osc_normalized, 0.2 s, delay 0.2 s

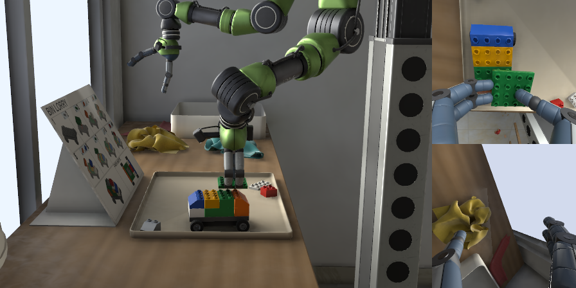R 624 -368 253, 58 -5 -81, 78 -25 57, 126, tips 0 -75 146, 12 74 147, -12 74 147. L 342 383 94, 0 -10 -100, 4 -99 10, 32, tips 0 25 129, 12 -24 131, -12 -24 131. Base. Camera 360 1599 453, 2 -98 -22, -100 -2 1

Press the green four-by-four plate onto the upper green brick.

[0.000, 0.000, 0.000, 0.000, 0.000, 0.000, -1.00, 0.000, 0.000, 0.000, 0.000, 0.000, 0.000, 0.000, 0.000, 0.000, 0.000, 0.000, 0.000, 0.000, 0.000, 0.000, 0.73, 0.000, 0.000, 0.000, 0.000, 0.000, 0.000, 0.000, 0.000, 0.000, 0.000, 0.000, 0.000]
